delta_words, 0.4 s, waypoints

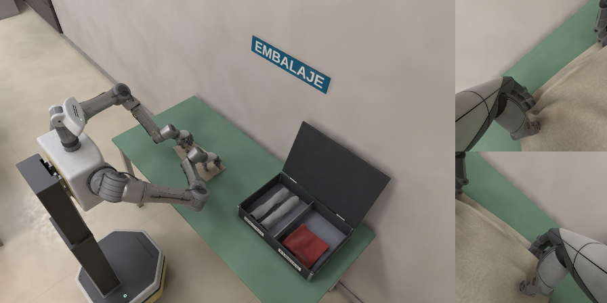R -67 1586 1295, 5 100 -3, 72 -1 70, 59, tips 13 14 134, 25 90 135, 6 87 135, -11 84 132. L -230 1586 1466, -2 100 5, -72 3 -70, 32, tips 15 -28 134, 25 -75 135, 6 -77 135, -11 -73 132. Base. Camera 1603, 2 75 67, 100 -2 0

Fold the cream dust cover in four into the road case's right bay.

R down 5 close 2t500501500i500499500r500499500 L right 1 away 1 tipaway 0 close 1t499501500i500501500m500502500r500502500 B500500500
